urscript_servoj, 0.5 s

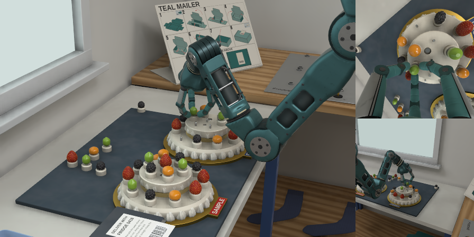R joints -10 25 121 -42 -103 -153, 515 -30 114, 17 -17 -97, -69 68 -24, 23, tips 0 -20 152, 18 10 152, -16 9 152. Torso joints 631. Base. Camera -253 1100 684, 54 -74 -40, -81 -59 1
servoj([-0.1662, 0.4415, 2.1165, -0.7408, -1.8013, -2.6666])
rq_move(216)
set_thumb([0.000, -0.020, 0.152])
set_index([0.018, 0.010, 0.152])
set_middle([-0.016, 0.009, 0.152])
set_torso([0.631])
set_base([0.000, 0.000, 0.0000])

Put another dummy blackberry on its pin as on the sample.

servoj([-0.1592, 0.5082, 2.1268, -0.7461, -1.8531, -2.7251])
rq_move(210)
set_thumb([0.000, -0.021, 0.152])
set_index([0.019, 0.011, 0.152])
set_middle([-0.018, 0.010, 0.152])
